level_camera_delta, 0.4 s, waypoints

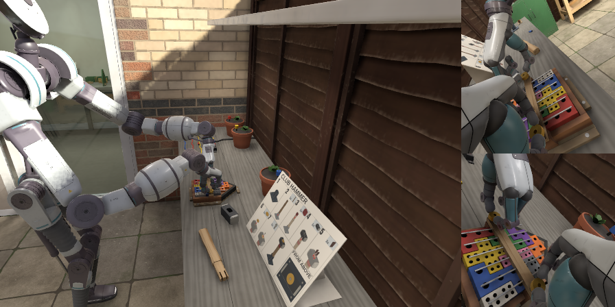R -82 740 1143, -1 100 1, 74 0 67, 8, tips 25 38 133, 27 77 135, 9 55 82. L -115 743 1315, 1 100 1, -24 -1 97, 8, tips 25 -38 133, 26 -77 135, 9 -54 80. Base. Camera 1571, 1 42 91, 100 -2 0

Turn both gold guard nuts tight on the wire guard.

R498503498499595500499t500500500i500499500m500500499 L502499499500596502499t500500500i500501500m500500499 B500500500
